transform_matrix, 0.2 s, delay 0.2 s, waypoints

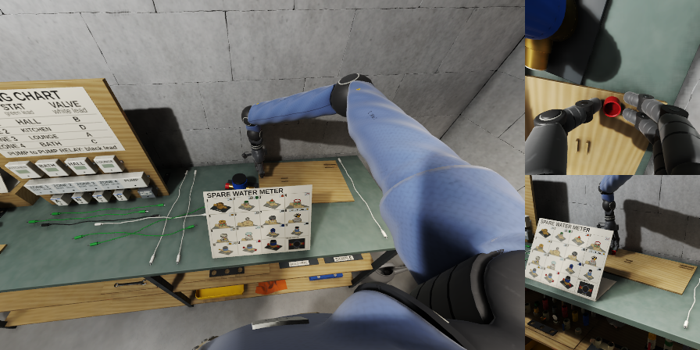R 888 -231 39, -4 -9 -99, 99 -10 -3, 36, tips 0 -30 177, 15 28 178, -15 29 178. Base. Head -16 46. Camera 137 -28 824, 66 -19 -72, -28 -96 0
matrix: 0.093 0.995 -0.039 0.888 0.991 -0.096 -0.095 -0.231 -0.098 -0.029 -0.995 0.039; gripper: 0.036; thumb: 0.000 -0.030 0.177; index: 0.015 0.028 0.178; middle: -0.015 0.029 0.178
base: 0.000 0.000 0.000
head: -0.279 0.803

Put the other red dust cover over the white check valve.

matrix: 0.094 0.995 -0.035 0.887 0.991 -0.097 -0.092 -0.232 -0.095 -0.026 -0.995 0.033; gripper: 0.035; middle: -0.015 0.028 0.178
head: -0.277 0.803
